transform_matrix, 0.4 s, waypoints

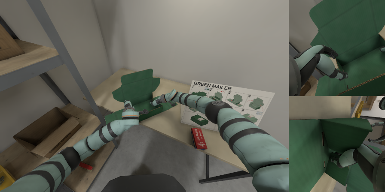R 648 -97 24, 71 27 -65, -46 87 -15, 0, tips 18 35 102, 18 45 105, 3 39 104. L 525 59 114, 42 -12 -90, -82 -48 -32, 60, tips 12 -3 104, 17 -75 105, 3 -76 105. Base. Head -3 39. Camera 131 -3 613, 71 -4 -71, -5 -100 1
right matrix: -0.529 -0.461 0.712 0.648 -0.405 0.875 0.266 -0.097 -0.746 -0.147 -0.649 0.024; gripper: 0.000; thumb: 0.018 0.035 0.102; index: 0.018 0.045 0.105; middle: 0.003 0.039 0.104
left matrix: 0.388 -0.818 0.425 0.525 -0.870 -0.477 -0.124 0.059 0.304 -0.322 -0.897 0.114; gripper: 0.060; thumb: 0.012 -0.003 0.104; index: 0.017 -0.075 0.105; middle: 0.003 -0.076 0.105
base: 0.000 0.000 0.000
head: -0.049 0.679

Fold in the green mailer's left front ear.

right matrix: -0.497 -0.463 0.734 0.648 -0.388 0.875 0.289 -0.098 -0.776 -0.141 -0.614 0.018; thumb: 0.018 0.066 0.082; index: 0.015 0.020 0.091; middle: 0.005 0.029 0.097
left matrix: 0.388 -0.832 0.395 0.439 -0.855 -0.485 -0.182 0.075 0.343 -0.268 -0.900 0.113; thumb: 0.013 -0.002 0.105; index: 0.017 -0.076 0.105
